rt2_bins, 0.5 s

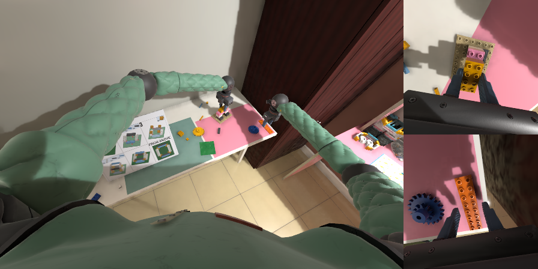R 821 -391 30, -1 0 -100, 51 -86 0, 45. L 895 -80 81, 0 0 -100, -70 -72 0, 30. Base. Head 5 55. Camera 138 2 845, 56 5 -83, 9 -100 0

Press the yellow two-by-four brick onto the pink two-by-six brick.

0 126 128 116 129 128 126 243 127 128 129 128 128 128 150 128 128 128 128 128
